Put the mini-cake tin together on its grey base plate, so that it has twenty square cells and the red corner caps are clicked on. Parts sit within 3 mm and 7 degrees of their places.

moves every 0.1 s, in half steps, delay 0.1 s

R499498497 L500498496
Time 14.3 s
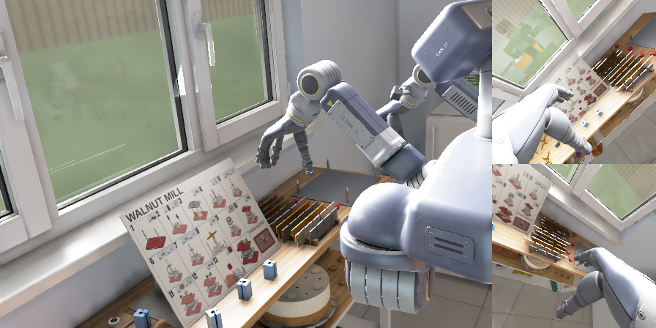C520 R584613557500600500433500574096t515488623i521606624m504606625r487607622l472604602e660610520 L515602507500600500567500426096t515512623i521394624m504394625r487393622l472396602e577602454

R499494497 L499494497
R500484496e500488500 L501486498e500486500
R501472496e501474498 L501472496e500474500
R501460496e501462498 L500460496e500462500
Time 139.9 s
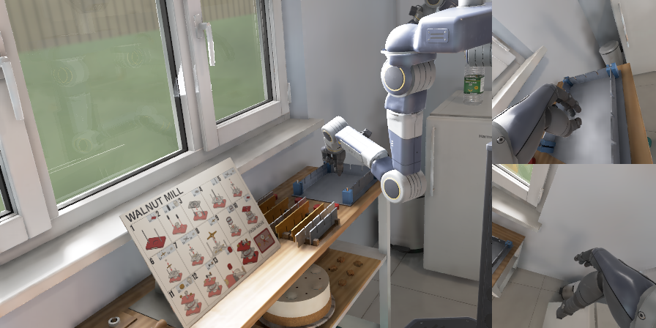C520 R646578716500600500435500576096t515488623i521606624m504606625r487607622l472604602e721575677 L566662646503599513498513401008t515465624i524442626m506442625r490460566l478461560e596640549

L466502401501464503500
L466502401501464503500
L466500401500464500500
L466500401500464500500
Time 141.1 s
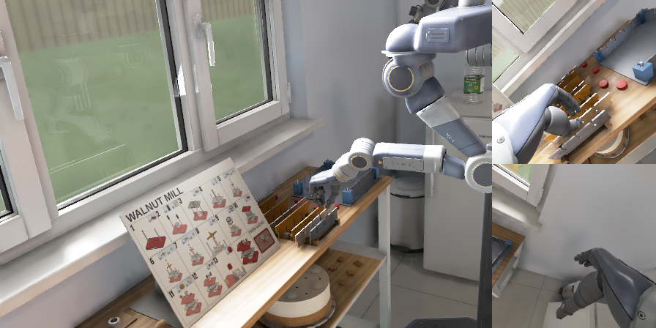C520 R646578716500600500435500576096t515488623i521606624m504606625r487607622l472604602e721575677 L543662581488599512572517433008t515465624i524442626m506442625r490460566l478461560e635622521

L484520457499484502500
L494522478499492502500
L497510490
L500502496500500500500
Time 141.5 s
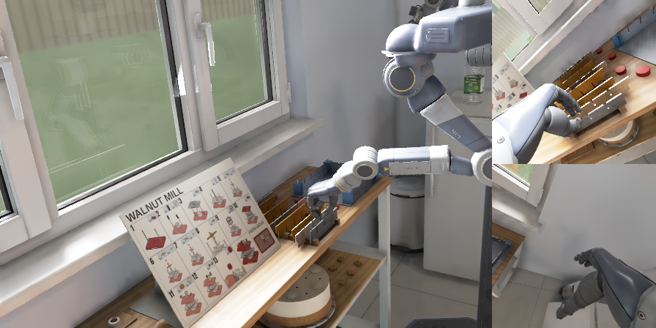C520 R646578716500600500435500576096t515488623i521606624m504606625r487607622l472604602e721575677 L540666571486598510580517443008t515465624i524442626m506442625r490460566l478461560e639620522

hold
hold
L501508498
L503518499
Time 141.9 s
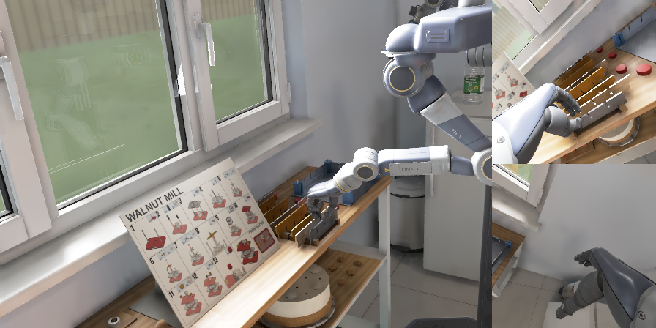C520 R646578716500600500435500576096t515488623i521606624m504606625r487607622l472604602e721575677 L540666570486598510580517443008t515465624i524442626m506442625r490460566l478461560e639620522

L503522499
L501524498
L498518499
L500512500
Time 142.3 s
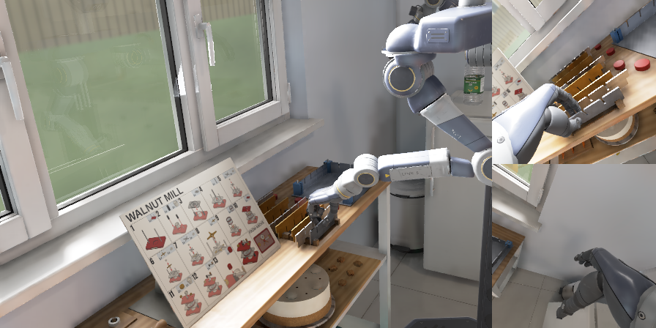C520 R646578716500600500435500576096t515488623i521606624m504606625r487607622l472604602e721575677 L540671570486598510580517443008t515465624i524442626m506442625r490460566l478461560e639620521

L501506498
hold
hold
Lt500497500i500506499m500504500
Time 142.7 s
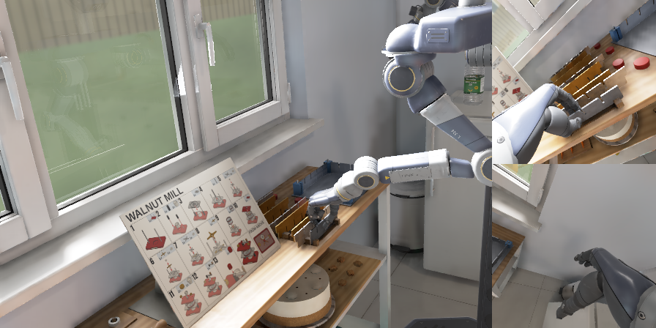C520 R646578716500600500435500576096t515488623i521606624m504606625r487607622l472604602e721575677 L540672571486598510580517443008t515465624i524442626m506442625r490460566l478461560e639620521

Lt500496500i500507499m500505500
Lm500505500
Lt500496500i499501500m500504500
Lt501497499i499501499m500501499
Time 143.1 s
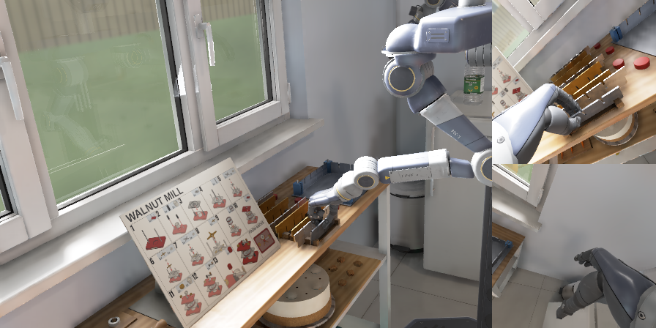C520 R646578716500600500435500576096t515488623i521606624m504606625r487607622l472604602e721575677 L540672570486598510580517443001t515462624i524447625m506447626r490460566l478461560e639620521

Lt501493498i499503499m500503498r500500498l501499498
Lt501491496i499505498r500500497
Lt501491497m499505498l501499497
Lr500500497
Lr500500497l500500498
Lm500504498l500500498
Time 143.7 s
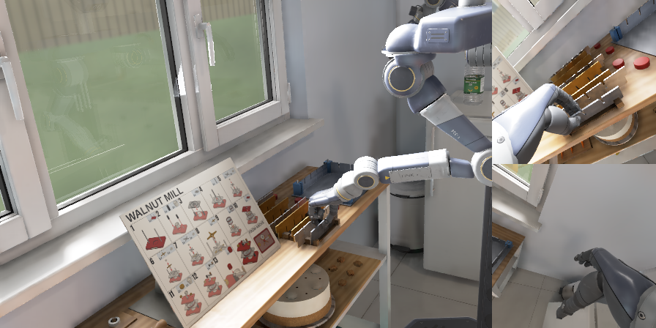C520 R646578716500600500435500576096t515488623i521606624m504606625r487607622l472604602e721575677 L540672570486598510580517443000t515461624i524447625m506447625r490460563l479460557e639620521

L499498497r500500497l500500498
L499490497
L501478498r500499497l500499498
L501462498
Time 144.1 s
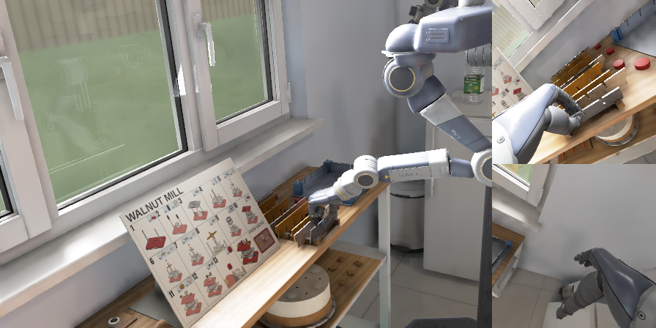C520 R646578716500600500435500576096t515488623i521606624m504606625r487607622l472604602e721575677 L540671570486598510580517443000t515461624i524447625m506447625r490460559l479460554e639620521

L501448498
L500442500500502500500r500499498l500499498
L500444504500506500500
L502454518501514498500
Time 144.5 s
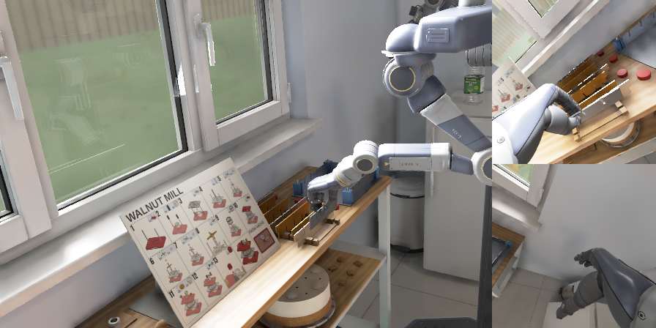C520 R646578716500600500435500576096t515488623i521606624m504606625r487607622l472604602e721575677 L540660571486598510580518442000t515461624i524447625m506447625r490459557l478459552e639620522

L502468533499522497500i499504499r500499499
L504484545498530499500
L504494551498536499500
L505500553499538497500
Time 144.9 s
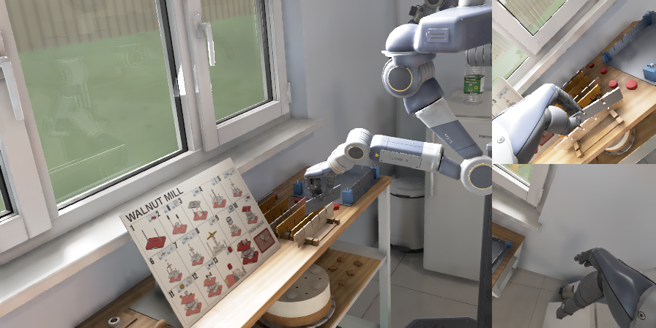C520 R646578716500600500435500576096t515488623i521606624m504606625r487607622l472604602e721575677 L541654579489599511567516428000t515461624i524447625m506447625r490458556l478458551e632625522

L504500555501536498500
L505500553501536498500
L505498553498536499500
L505498553498538499500
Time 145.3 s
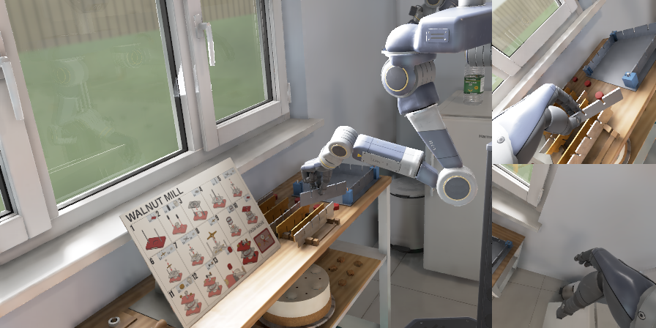C520 R646578716500600500435500576096t515488623i521606624m504606625r487607622l472604602e721575677 L542654592493599513544515412000t515461624i524447625m506447625r490458556l478458551e619632526

L505498553499538497500
L504498555499536497500
L502498555498536499500
L503498553498536499500
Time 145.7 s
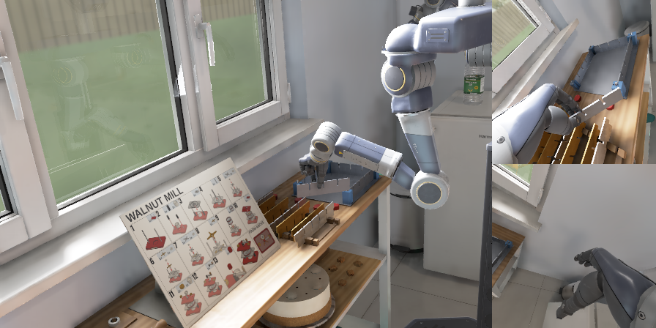C520 R646578716500600500435500576096t515488623i521606624m504606625r487607622l472604602e721575677 L543654605498599513518513402000t515461624i524447625m506447625r490458556l478458551e607638538

L505498553500536500500
L505500553501536498500
L505500553499536497500
L504498555498536499500
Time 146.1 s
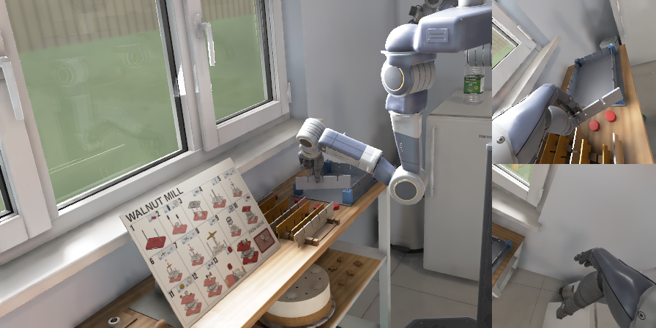C520 R646578716500600500435500576096t515488623i521606624m504606625r487607622l472604602e721575677 L544654617503599512490512401000t515461624i524447625m506447625r490458556l478458551e598640552

L504498555498538499500
L505498553498538499500
L505498553499536497500
L506506552499534497500t500492497r499499500
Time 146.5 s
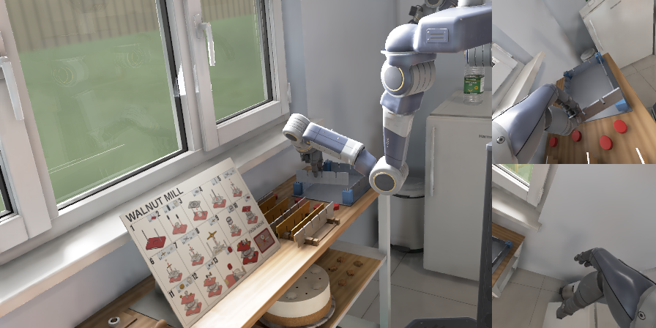C520 R646578716500600500435500576096t515488623i521606624m504606625r487607622l472604602e721575677 L545654630506599508462510408000t515461624i524447625m506447625r490458556l478458551e588638566

L503514546500532500500
L503516536500524500500
L502516522500514500500
hold
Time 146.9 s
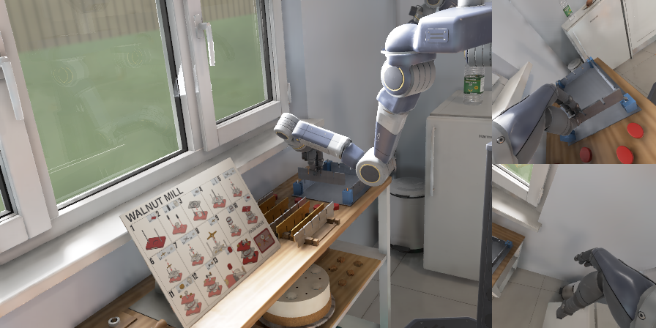C520 R646578716500600500435500576096t515488623i521606624m504606625r487607622l472604602e721575677 L546657640509599506443510418000t514461624i524447625m506447625r489457556l478458551e582634575

L501502498
hold
hold
L499502497502500501500
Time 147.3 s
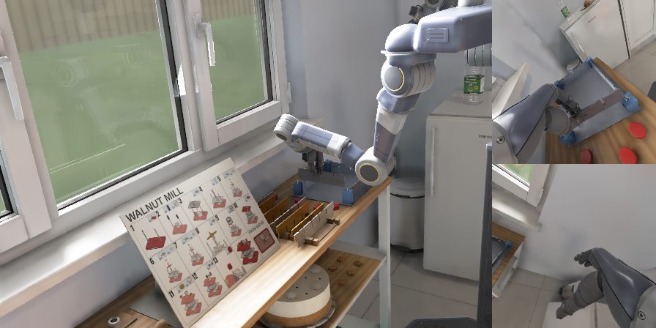C520 R646578716500600500435500576096t515488623i521606624m504606625r487607622l472604602e721575677 L546658640509599506442510419000t514461624i524447625m506447625r489457556l478458551e581633576

L499506497
L500506496502500501500
L500506496
L500508496501500503500
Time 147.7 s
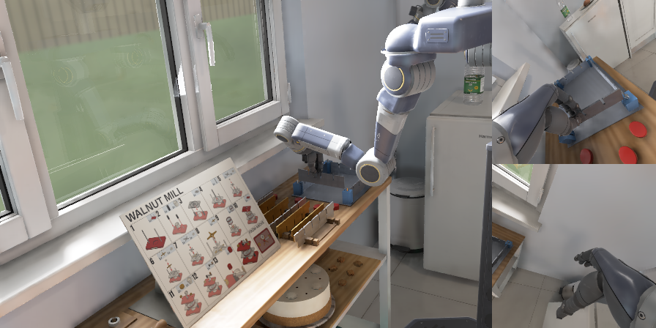C520 R646578716500600500435500576096t515488623i521606624m504606625r487607622l472604602e721575677 L546660640508599507442510419000t514461624i524447625m506447625r489457556l478458551e582634575

L500508496
L501504498502500501500
L500500500502498501500
L502500501500496500500
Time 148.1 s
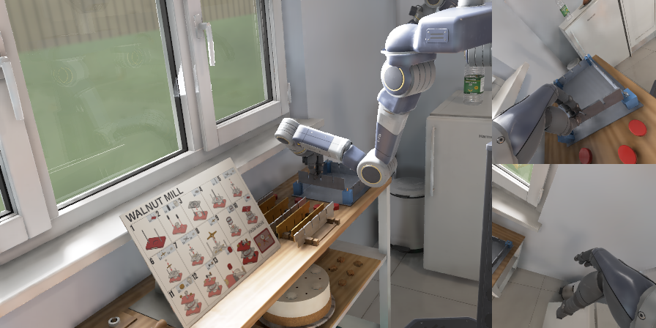C520 R646578716500600500435500576096t515488623i521606624m504606625r487607622l472604602e721575677 L546661640507599508442510419000t514461624i524448625m506447625r489457556l478458551e582634574

hold
L501502496
L500504496501500498500
L500504496499502497500
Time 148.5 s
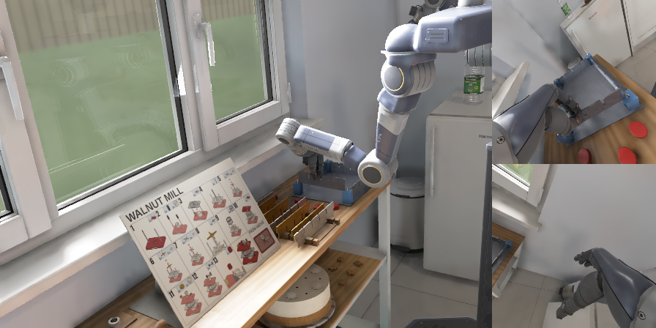C520 R646578716500600500435500576096t515488623i521606624m504606625r487607622l472604602e721575677 L546662640507599507443510418000t514461624i524448625m506447625r489457556l478458551e583634574

L500504496499502497500
L501502498499502497500
L503500499
L502500501500504500500
